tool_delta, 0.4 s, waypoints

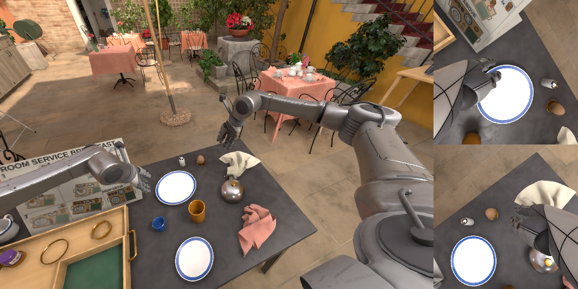R -18 470 531, -71 62 -33, 31 70 65, 38, tips 30 104 101, 29 152 109, 5 165 110, -19 157 105. L -234 548 443, 73 44 52, 55 -83 -7, 39, tips 31 -105 101, 29 -155 104, 5 -166 110, -19 -156 105. Base. Head -20 41. Camera 1541, 0 66 75, 100 0 0

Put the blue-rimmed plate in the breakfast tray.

R526490563518518515501t500500500i500503496m500500500r500499500 L495487507500500500499t500500500i500500500m500500500r500500500 E501500
